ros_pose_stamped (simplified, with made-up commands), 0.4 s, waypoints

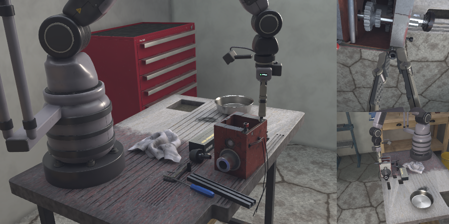R 446 7 148, 0 1 -100, 21 98 1, 11. Camera 289 -806 441, -8 94 -34, 100 6 -6
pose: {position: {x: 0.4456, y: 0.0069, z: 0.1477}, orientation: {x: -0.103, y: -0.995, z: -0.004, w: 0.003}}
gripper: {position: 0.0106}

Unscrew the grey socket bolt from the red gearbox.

pose: {position: {x: 0.4456, y: 0.0070, z: 0.1487}, orientation: {x: -0.105, y: -0.994, z: -0.003, w: 0.002}}
gripper: {position: 0.0257}
